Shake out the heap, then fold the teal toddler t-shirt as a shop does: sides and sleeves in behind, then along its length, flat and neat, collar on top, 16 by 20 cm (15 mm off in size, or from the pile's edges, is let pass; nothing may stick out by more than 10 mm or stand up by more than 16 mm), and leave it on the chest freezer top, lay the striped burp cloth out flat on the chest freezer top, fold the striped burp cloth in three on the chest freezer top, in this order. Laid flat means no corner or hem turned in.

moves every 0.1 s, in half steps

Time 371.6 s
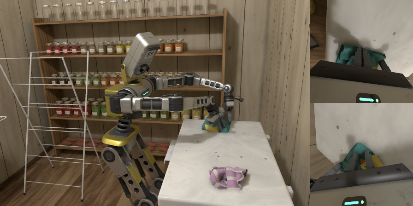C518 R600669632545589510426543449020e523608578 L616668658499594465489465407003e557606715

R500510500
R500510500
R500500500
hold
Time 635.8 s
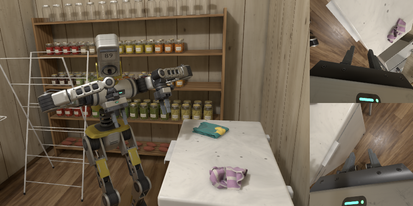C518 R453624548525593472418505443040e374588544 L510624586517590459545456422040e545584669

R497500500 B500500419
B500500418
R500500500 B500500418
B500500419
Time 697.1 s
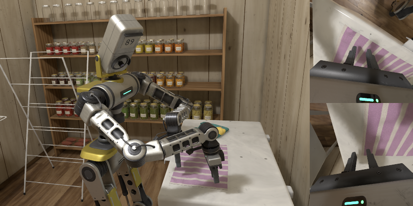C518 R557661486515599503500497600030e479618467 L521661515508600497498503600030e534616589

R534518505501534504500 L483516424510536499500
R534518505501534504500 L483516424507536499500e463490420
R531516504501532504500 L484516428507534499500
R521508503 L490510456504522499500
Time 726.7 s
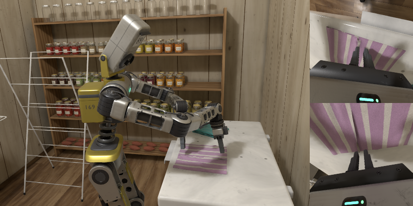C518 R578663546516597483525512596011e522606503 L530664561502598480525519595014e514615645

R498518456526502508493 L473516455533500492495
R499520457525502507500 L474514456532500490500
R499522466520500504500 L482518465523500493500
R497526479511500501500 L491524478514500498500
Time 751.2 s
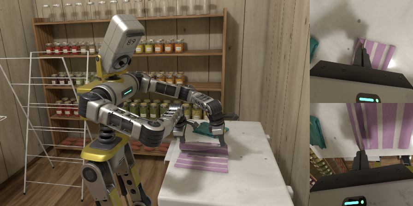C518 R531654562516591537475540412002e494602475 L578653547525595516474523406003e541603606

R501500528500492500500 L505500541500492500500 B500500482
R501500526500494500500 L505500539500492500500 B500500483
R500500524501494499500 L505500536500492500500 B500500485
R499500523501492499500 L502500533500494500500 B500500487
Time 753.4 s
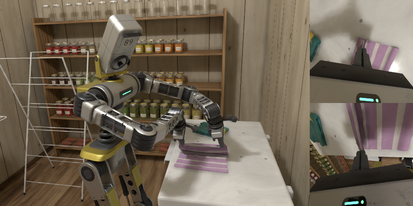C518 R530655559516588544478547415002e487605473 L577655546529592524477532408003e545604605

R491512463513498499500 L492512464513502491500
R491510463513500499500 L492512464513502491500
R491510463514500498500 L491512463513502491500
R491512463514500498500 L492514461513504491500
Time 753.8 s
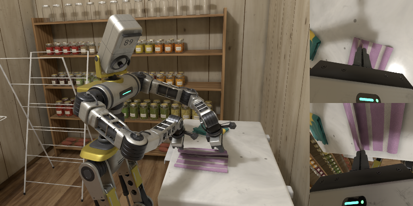C518 R528658551517583553479556419002e479608463 L575657538535588533478542412003e543604592

R491514466511500501500 L492516464512504492500
R492518467508500500500 L493518466510502493500
R493520468507500499500 L493520468510502493500
R492522467507500499500 L493522468512502495500
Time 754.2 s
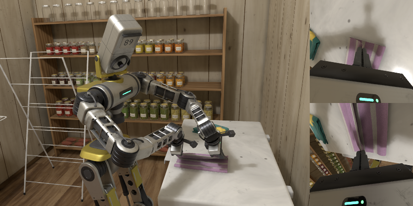C518 R526661545518580558480560423002e471611457 L574661532540583538478549416003e538605581

R493522468509500498500 L493522468510502496500
R493522468509500498500 L495522467509502495500
R493524468 L493524468509502495500
R492526470 L493526468507502493500
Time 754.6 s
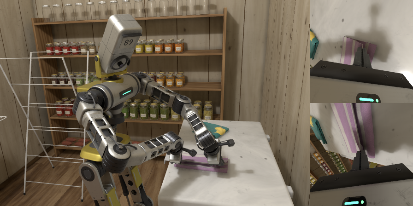C518 R525666537519576562481565426002e464614453 L572666524543578545479557420003e530606569

R493520480 L495516480506502495500
L498506491
hold
hold
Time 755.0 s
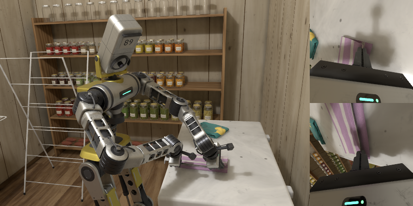C518 R524668535519576562480564426002e462615452 L572668522545577546480558421003e526607564

hold
R500498500500500500510 L503498500500500500510
R501496501500498500513 L503498500500500500512
R501496501 L501496499
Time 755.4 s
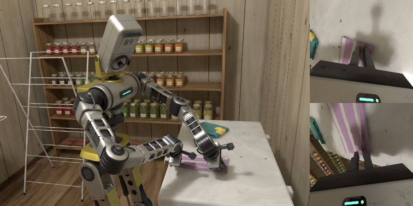C518 R524668536518576562481564426015e462614453 L572668522545577546480558421015e526607564

R500496500 L500496497499500501500
R498496491499500501500 L498498489496500501500
R495498480 L497500481493500501500
R494500476497500500500 L493500477491500502500
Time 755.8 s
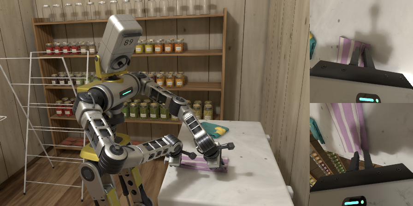C518 R523667533518577561481564425015e461614452 L572667520544579543479555419015e526606563

R494500476497500500503 L493498477491500502504
R494498476496500501500 L494498476490500501500
R494498476496500501500 L496498477489500502500
R495492480487500504500 L495492483484498506500
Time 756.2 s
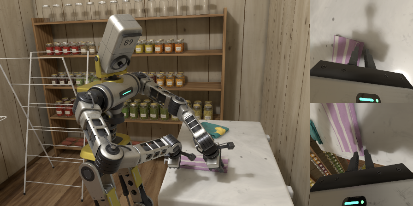C518 R522667528517579558480561423018e458612449 L570667515542583537478548415019e525606561

R498486486477500504500 L498484489478498512500
R499482490473500506500 L499480493475498511500
R499482487473500506503 L498482491475498511500
R498480486473500506500 L496482490475496514500
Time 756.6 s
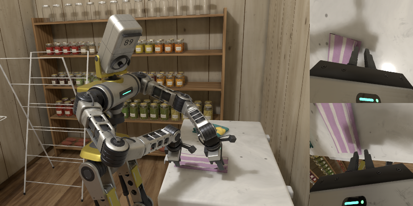C518 R522663525514590542478544413018e464606450 L570663513534591522476531408019e531604569

R498482486473500506500 L498482491477496513500
R499490493481500503500 L499488496485498508500
R500496497493500501503 L499496499
R499500499
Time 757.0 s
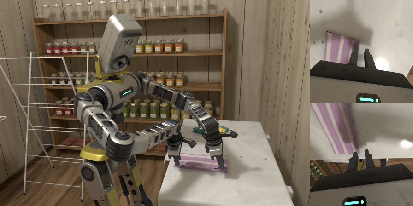C518 R521661524512594532477534409021e468602451 L569661512529595514476521405019e535604574

hold
hold
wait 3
R504506523490500501496 L506506516494500505497
R509512543479502503500 L514512530490500509496
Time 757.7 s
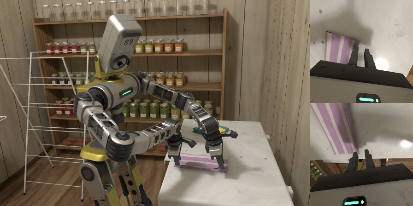C518 R521662525512595530477532408018e470602453 L570661513528595513476520405016e536605576

R513512553471502504496 L519516542487498512496
R511512552470500503500 L516514539487498512500
R510512550472500501496 L515512538487500512497
R510514547474502501500 L514514536487500512500
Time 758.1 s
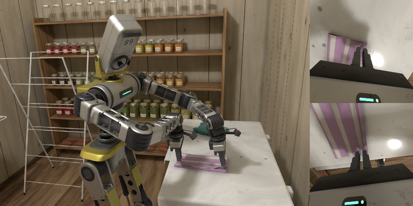C518 R524664536510599509476511404009e485601468 L573664521519598504475508403008e540608588

R507520534479502503500 L511520528485500508500
R503526519483500502497 L506528516487500504500
R501530510487498501500 L502530511489500502500
R502528509489500502505 L501528510489500502500
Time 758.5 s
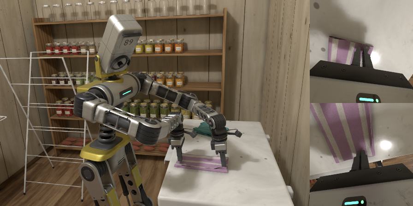C518 R525669541508600496476498403002e491602479 L575669526515599494475498403008e541611596

R503518506 L501518507493500501503
L501508501499500501503
L500500497500500500497
L499498499
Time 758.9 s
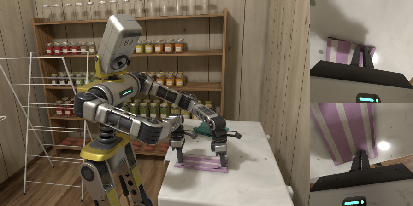C518 R525672542507599493475495403005e492603482 L575672526514599491475495403006e540613598

hold
hold
hold
hold
R500502500 L500502500500500500504
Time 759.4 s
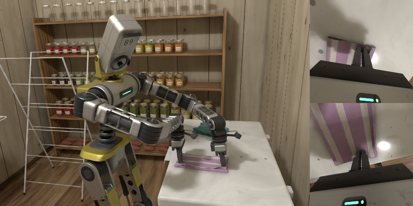C518 R525672542507599493475495403004e492603482 L575671526514599491475495403006e541613598

R500506500 L501506499500500500504
R500508500 L501508499500500500497
R500508500 L501506499
L500508500
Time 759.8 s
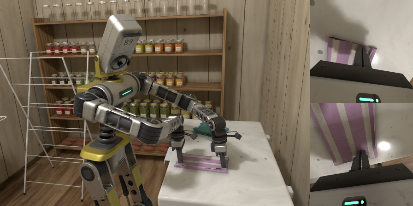C518 R525672542507599493475495403004e492603482 L575672526515598491475495403002e540613598

R499508499499498501506 L500506500500500503508
R499508496 L500506497
R499508496500500500506 L500508494500498500507
R499506493 L500506494
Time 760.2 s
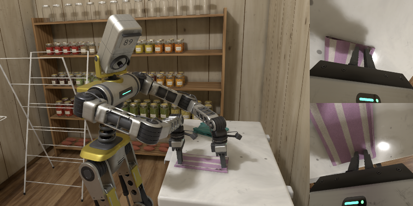C518 R525672542507599493476494403016e492603481 L575672526514599491476494403016e540613597

R499504493500500500506 L500506494500500500505
R498504491 L499508493
R498506491499500501505 L499506493500500500506
R498506491 L498506491
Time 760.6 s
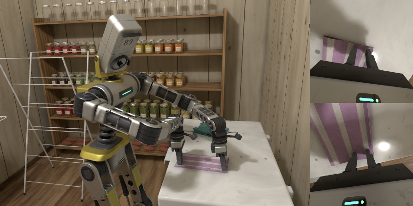C518 R525672540507599493476495403027e492603480 L575672524514599491476495403027e540613596

R499506490499500501506 L499506493499500501506
R499506490 L499506493
R498508491 L499506493501500501500
R499508493503500500500 L497508494504500499500
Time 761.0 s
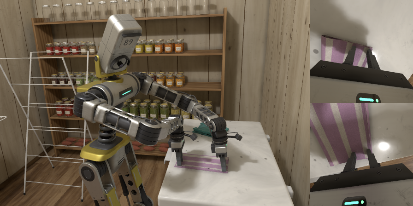C518 R525672539507599493476495403033e491603479 L575672523514599492476495403033e540613594

R497508494507500499500 L499508496507500499500
R499510496509500498500 L500508500510500499500
R500508497509500498500 L500508500510500499500
L500508500
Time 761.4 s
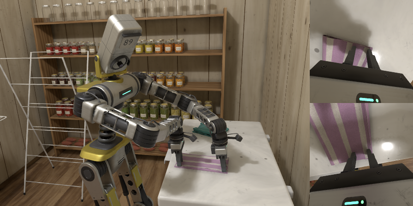C518 R525672539509600499476502403033e489603475 L575672523515599498476501403033e539612591

hold
hold
hold
L500506500
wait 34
R501496501499500501496 L500494503500502500496
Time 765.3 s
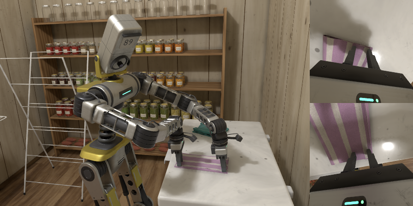C518 R525672539509600500476502403033e489604475 L575672523515599498476502403033e539612590

R504484504 L500482506
R505472506499502501500 L502472509499500499496
R505470512499502501496 L504470513499500499500
R510482532 L505482530500500500496
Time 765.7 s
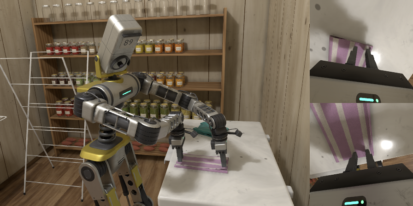C518 R526667541508600498475500403025e490601477 L575667525516599497475501403021e541610594

R514492549500500500496 L512494549
R517498560 L514500560500500500496
R518498562500500500496 L515500562
R517498560 L514500560500500500496
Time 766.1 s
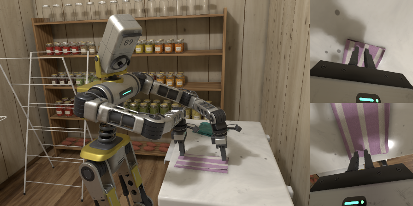C518 R530666553508600498475500403017e495601488 L578666538516599497475501403013e543610605

R515500556500500500496 L514500555
R509508537 L509506537501500501497
R505516517501500499497 L505516517
R503520506 L500520506500500500497
